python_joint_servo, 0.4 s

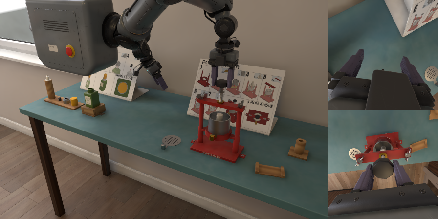R joints 45 137 -55 131 -69 23 -84, 166 -558 1160, 0 0 -100, 4 -100 0, 48. L joints 65 0 -80 102 -82 -42 141, 372 -160 1009, 29 -36 -89, -65 -76 9, 94. Torso joints 502. Base. Camera -784 -886 1549, 76 47 -45, 52 -86 -2
right.servo_j([0.789, 2.389, -0.955, 2.281, -1.213, 0.409, -1.473])
right.gripper.move(0.048)
left.servo_j([1.131, 0.006, -1.398, 1.780, -1.432, -0.738, 2.453])
left.gripper.move(0.094)
torso.move(0.502)
base.move(0.000, 0.000, 0.000)

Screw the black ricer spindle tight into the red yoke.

right.servo_j([0.843, 2.356, -0.963, 2.270, -1.275, 0.395, -0.601])
right.gripper.move(0.038)
left.servo_j([1.132, 0.004, -1.397, 1.779, -1.433, -0.737, 2.455])
